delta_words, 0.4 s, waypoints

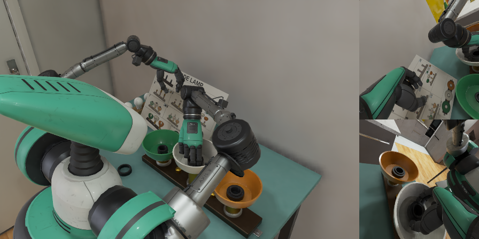R 45 677 741, 0 100 -1, -6 -1 -100, 50, tips 15 14 124, 23 78 125, 6 79 125, -10 40 66, -21 39 59. L -38 550 996, 15 99 0, -99 15 1, 27, tips 15 -25 125, 21 -68 125, 4 -67 125, -13 -68 122, -27 -71 109. Base. Camera 823, -1 57 82, 100 1 0

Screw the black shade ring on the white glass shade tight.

R near 1 cw 16 close 17t501522496i500488498m500489497r500500496l501501496 L right 0 close 1t500500500i500499500m500500500r500499500l500500500 B500500500
